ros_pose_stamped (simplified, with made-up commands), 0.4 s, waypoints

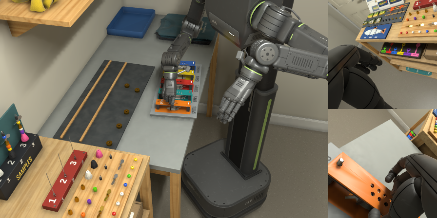R 321 -63 868, -3 2 -100, 60 80 0, 29, tips 13 10 91, 13 68 92, 5 36 58, -9 35 50, -18 34 45. L 381 390 1206, 0 0 -100, -99 -17 0, 81, tips 13 10 103, 18 -89 104, 3 -90 105, -11 -90 102, -24 -88 86. Base. Camera 958 1016 1963, -35 -65 -67, -87 49 -2
right_pose: {position: {x: 0.3210, y: -0.0631, z: 0.8684}, orientation: {x: -0.315, y: -0.949, z: -0.005, w: 0.018}}
right_gripper: {position: 0.0295}
right_thumb: {thumb_x: 0.0134, thumb_y: 0.0100, thumb_z: 0.0911}
right_index: {index_x: 0.0130, index_y: 0.0678, index_z: 0.0919}
right_middle: {middle_x: 0.0051, middle_y: 0.0365, middle_z: 0.0582}
right_ring: {ring_x: -0.0085, ring_y: 0.0346, ring_z: 0.0501}
right_little: {little_x: -0.0184, little_y: 0.0337, little_z: 0.0455}
left_pose: {position: {x: 0.3807, y: 0.3901, z: 1.2061}, orientation: {x: -0.765, y: 0.644, z: 0.001, w: 0.000}}
left_gripper: {position: 0.0806}
left_thumb: {thumb_x: 0.0127, thumb_y: 0.0104, thumb_z: 0.1033}
left_index: {index_x: 0.0177, index_y: -0.0890, index_z: 0.1043}
left_middle: {middle_x: 0.0033, middle_y: -0.0895, middle_z: 0.1052}
left_ring: {ring_x: -0.0105, ring_y: -0.0901, ring_z: 0.1021}
left_little: {little_x: -0.0237, little_y: -0.0879, little_z: 0.0857}
base: {forward: 0.0000, left: 0.0000, turn_left: 0.000}

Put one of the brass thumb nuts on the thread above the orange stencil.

right_pose: {position: {x: 0.3210, y: -0.0633, z: 0.8920}, orientation: {x: -0.315, y: -0.949, z: -0.005, w: 0.018}}
right_gripper: {position: 0.0296}
right_thumb: {thumb_x: 0.0123, thumb_y: 0.0103, thumb_z: 0.0903}
right_index: {index_x: 0.0130, index_y: 0.0683, index_z: 0.0920}
right_middle: {middle_x: 0.0052, middle_y: 0.0365, middle_z: 0.0622}
right_ring: {ring_x: -0.0085, ring_y: 0.0343, ring_z: 0.0539}
right_little: {little_x: -0.0172, little_y: 0.0324, little_z: 0.0497}
left_pose: {position: {x: 0.3809, y: 0.3902, z: 1.2061}, orientation: {x: -0.765, y: 0.644, z: 0.002, w: 0.001}}
base: {forward: 0.0001, left: 0.0003, turn_left: 0.000}
